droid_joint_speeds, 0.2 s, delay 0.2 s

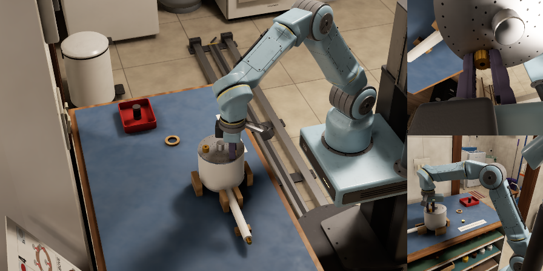R joints -20 26 14 81 -32 86 31, 527 259 1035, 0 0 -100, -37 -93 0, 16. Torso joints 427. Camera 911 1550 2172, -18 -76 -62, -97 26 -3

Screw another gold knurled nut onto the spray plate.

[-0.24, -0.01, -0.42, -0.03, 0.22, 0.01, 1.83, 1.00, -0.001]
